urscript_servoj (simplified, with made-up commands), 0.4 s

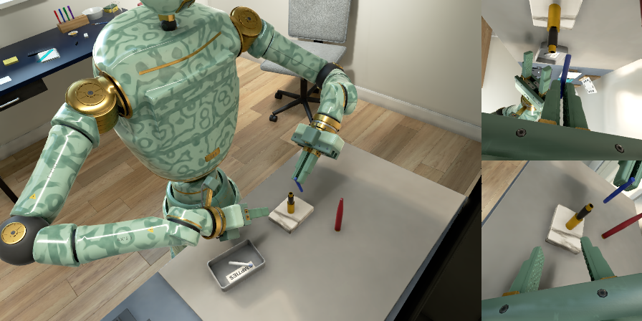R joints 71 61 -83 120 -84 36 -103, 431 -96 86, 11 83 -54, 73 30 62, 50. L joints 58 35 -49 112 -116 75 123, 475 16 154, 8 -81 -58, 99 -1 14, 6. Torso joints 265. Base. Camera 813 -428 741, -57 46 -68, 70 70 -11
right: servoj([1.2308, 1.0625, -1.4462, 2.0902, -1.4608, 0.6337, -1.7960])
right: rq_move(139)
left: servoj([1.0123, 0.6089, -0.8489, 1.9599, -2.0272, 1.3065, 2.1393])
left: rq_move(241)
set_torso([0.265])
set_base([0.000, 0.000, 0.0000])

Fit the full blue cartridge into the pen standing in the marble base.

right: servoj([0.9571, 0.9375, -1.2660, 1.9667, -0.9600, 0.6119, -1.7413])
left: servoj([0.7903, 0.5888, -0.6928, 1.9481, -1.7948, 1.1680, 2.0708])
left: rq_move(255)
set_base([0.000, 0.000, 0.0001])
